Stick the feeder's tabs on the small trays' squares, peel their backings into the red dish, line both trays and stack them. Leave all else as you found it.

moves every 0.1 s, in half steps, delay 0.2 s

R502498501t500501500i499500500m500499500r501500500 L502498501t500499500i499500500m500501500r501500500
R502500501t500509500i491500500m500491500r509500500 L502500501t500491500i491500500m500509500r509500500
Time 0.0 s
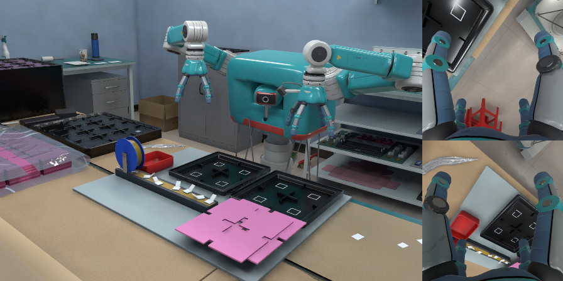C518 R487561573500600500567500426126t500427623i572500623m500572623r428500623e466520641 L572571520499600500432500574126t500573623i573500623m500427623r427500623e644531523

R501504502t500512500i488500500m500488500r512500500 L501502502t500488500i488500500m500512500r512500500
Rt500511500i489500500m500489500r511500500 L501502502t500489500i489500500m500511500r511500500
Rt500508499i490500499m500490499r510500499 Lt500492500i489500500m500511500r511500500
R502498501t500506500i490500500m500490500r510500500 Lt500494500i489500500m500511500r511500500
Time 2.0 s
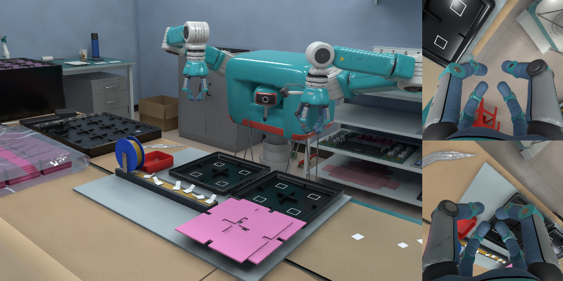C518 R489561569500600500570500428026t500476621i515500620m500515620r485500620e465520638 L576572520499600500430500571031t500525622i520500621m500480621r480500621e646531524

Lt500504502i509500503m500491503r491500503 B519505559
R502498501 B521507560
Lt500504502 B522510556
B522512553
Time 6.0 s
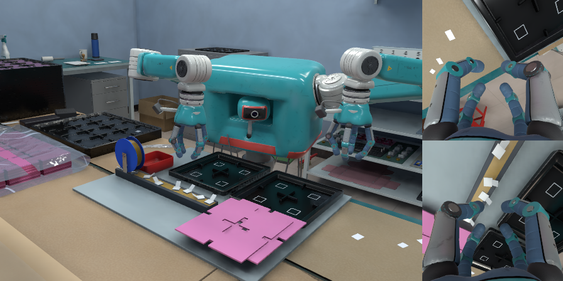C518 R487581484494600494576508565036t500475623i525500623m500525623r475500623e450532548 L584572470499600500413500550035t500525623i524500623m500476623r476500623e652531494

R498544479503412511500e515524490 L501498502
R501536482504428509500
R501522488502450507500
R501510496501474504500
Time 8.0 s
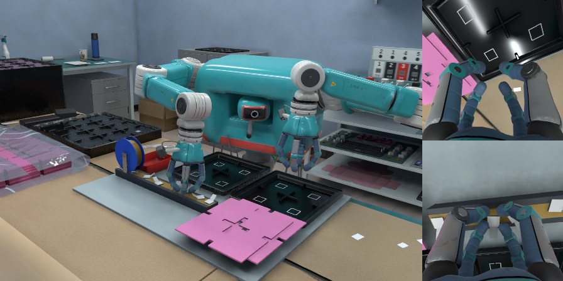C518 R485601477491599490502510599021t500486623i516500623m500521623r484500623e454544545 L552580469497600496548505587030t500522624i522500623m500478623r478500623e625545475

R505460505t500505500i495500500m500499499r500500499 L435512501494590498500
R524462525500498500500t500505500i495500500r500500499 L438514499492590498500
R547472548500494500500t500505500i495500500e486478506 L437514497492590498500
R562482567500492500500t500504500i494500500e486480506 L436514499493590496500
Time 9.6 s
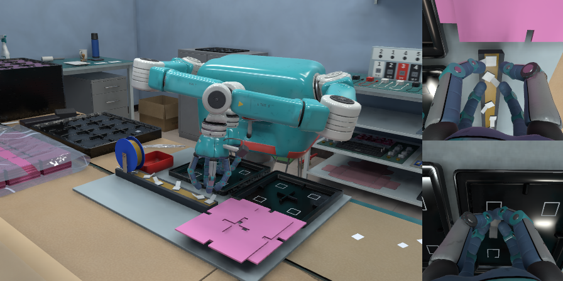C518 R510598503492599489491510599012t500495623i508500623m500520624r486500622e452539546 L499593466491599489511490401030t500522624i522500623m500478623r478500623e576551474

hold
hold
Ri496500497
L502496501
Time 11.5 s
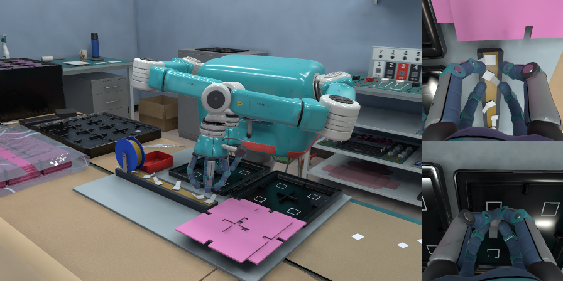C518 R510598503492599489491510599012t500495621i509500622m500521624r486500622e452539546 L499593466491599489510490401030t500522624i522500623m500478623r478500623e576551475

hold
hold
hold
hold
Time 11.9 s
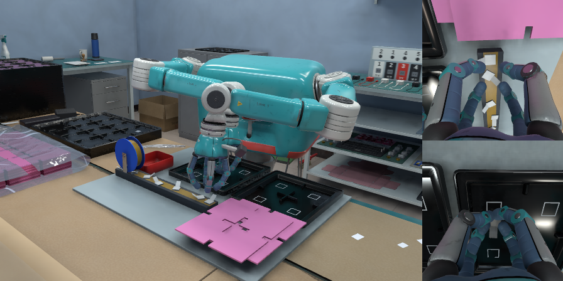C518 R510598503492599489491510599012t500495621i509500622m500521624r486500622e452539546 L499593466491599489510490401030t500522624i522500623m500478623r478500623e576551475

R499516498500496500500 L500508492
R497534495500492500500 L498520483500502500500
R499536498500492500500 L497530482
R500530500499494502500 L497532489t500494500i495500500m500505500r505500500
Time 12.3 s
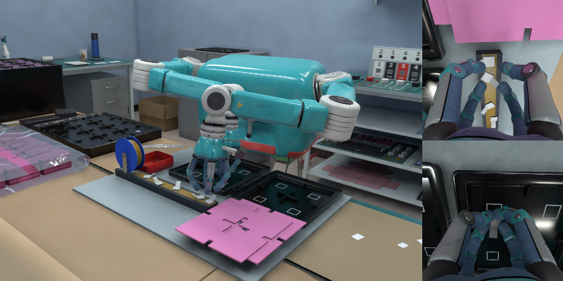C518 R510601502492599489489510599012t500495621i509500622m500521624r486500622e452540546 L499595465491599489510490401030t500522624i522500623m500478623r478500623e575552475

R499520502499496502500 L499524496
R499514502500498500500 L501510498t500493500i494500500m500506500r506500500
R499516502 Lt500493500i494500500m500506500r506500500
Ri498500499 Lt500493499i494500499m500506499r506500499
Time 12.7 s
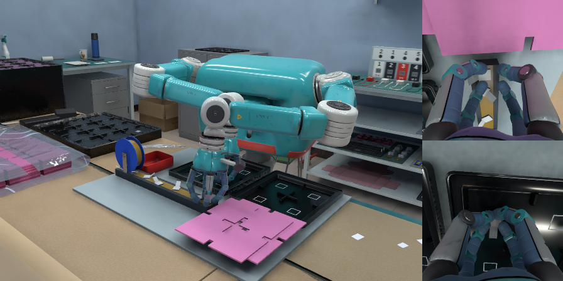C518 R510605502492599488485511598013t500495621i509500622m500521623r486500622e452543546 L499600462491599489509490401022t500517624i519500624m500481624r482500624e575555475

R499514502t500497500i502500500m500494498r501500500 Lt500493499i493500499m500507499r506500499
R499512502t500488501i510500501m500497499r497500501 Lt500494500i497500499m500504499r506500500
R499508502t500483501i514500501m500499500r493500501 L498496499t500495500m500503499r505500500
R499504502m500500501 L498488499t500495500r505500500
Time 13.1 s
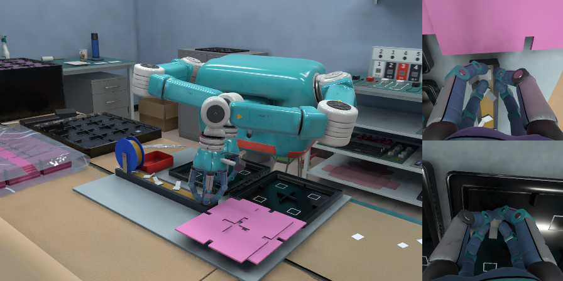C518 R510606502493599488484510598014t500493621i510500623m500521623r486500622e452544546 L499600463491599489509490401012t500509623i518500625m500483625r488500623e575555475

R500494500t500493501m500500501r492500502 L500474500r506500500
R502484501i503500500m500501501 L507460504r506500499
R502472501r498500501 L534462520t500497499i494500498m500506498r504500498
R498462499498498501500t500497500i503500500m500504500r496500500 L563472536t500495497i491500496m500509496r507500495e563486482
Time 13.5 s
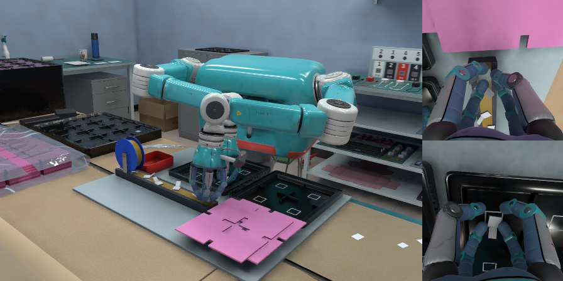C518 R509605502492599489484510598029t500478623i522500623m500521623r479500623e452544546 L498597462491599489509490401009t500505624i518500625m500483625r491500625e575554475

R482454491491490504500r497500500 L586482549
R462450481482480505500 L599492556
R438454470473470509500 L600506557r506500497
R419464461468464512500i500500499 L593520553t500497498
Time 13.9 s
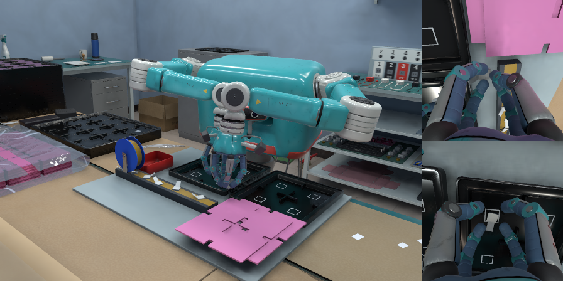C518 R506597500492598483479515597035t500476623i525500623m500524623r476500623e451540546 L513592471491599489509490401007t500504623i518500625m500483625r492500624e587551472

R410486457469464516500i499500500 L571526543r505500497
R414504458470466517500 L546522529
R432512467475474514500e454506533 L525512513
R454512479483484510500 L507502504
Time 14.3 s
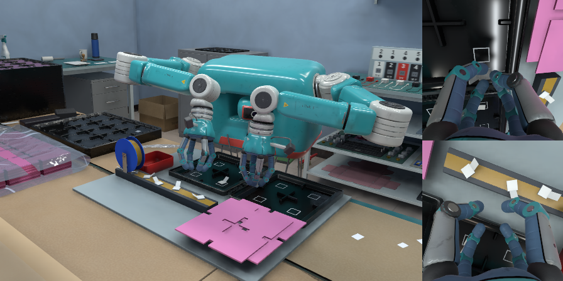C518 R489592490490591459453532582036t500475623i525500623m500525623r475500623e438536554 L531597481491599489509490401007t500504623i518500625m500483625r491500623e605553471

R477506492492492506500
R494502498
Lt500498498r505500497
hold
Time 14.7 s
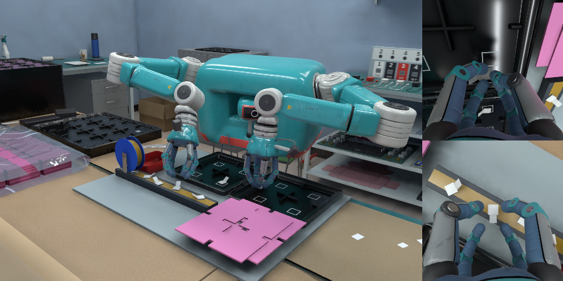C518 R480594486489585449442537573036t500475623i524500623m500525623r475500623e431537559 L533598482491599489509490401007t500504623i518500625m500483625r491500623e607554471

R500498500 L500500500r504500498
R498506493498500499500 L500514492500498500500r504500498
R496516484 L498528483
R495524480500502500500 L498532485
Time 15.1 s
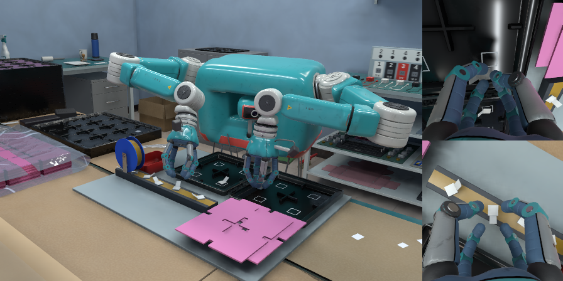C518 R480594485489585448442537573036t500475623i524500623m500525623r475500623e431537559 L532599481491599489509490401007t500504622i518500625m500483625r491500623e607554471

R497526481498502499500t500504500i495500500m500495500r505500500 L500530492
R499518487t500505500i494500500r506500500 L501522498
R497506495m500495500 L500512500r503500498
Rt500505500i494500500m500495500r505500500 L500512500
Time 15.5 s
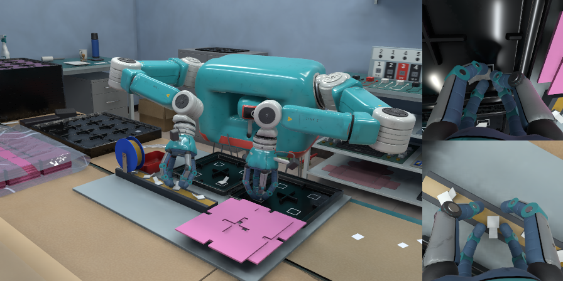C518 R479599481489584448443538573033t500477623i523500624m500523623r477500623e432541557 L532605478491599489510490401007t500504622i518500624m500483624r491500623e608558472

R499504498t500505500i494500500m500495500r505500500 Lt500498499
Rt500505500i494500500m500495500r505500500 Lt500503499i494500497m500506497r499500499
Rt500505500i494500499m500495500r505500500 L502508501t500512501i499500499m500501499r491500501
R499496498t500505500i494500499m500494499r504500499 L502506501t500517500i502500499m500497499r486500501
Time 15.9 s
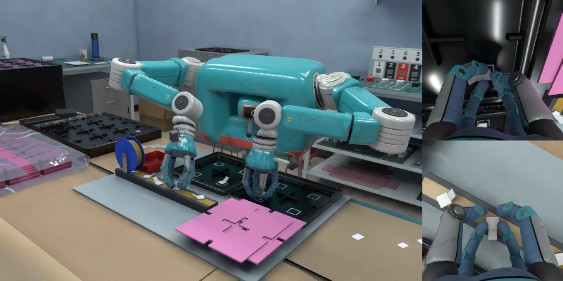C518 R479600481489584447443538573022t500483623i516500624m500518623r482500623e432541557 L532605478491599489510490401008t500504622i518500624m500483624r491500623e608558472

R499488498t500505500i494500499m500499499r501500499 L502500501t500515501i503500500m500496500
R500474500t500505500i495500500m500499499 L502492501i503500500m500496500
R504460509500502500500t500505500i495500500 L501480502t500503500i503500500m500496500r497500500
R515462542500514500500t500505500i495500500 L501468502m500498500
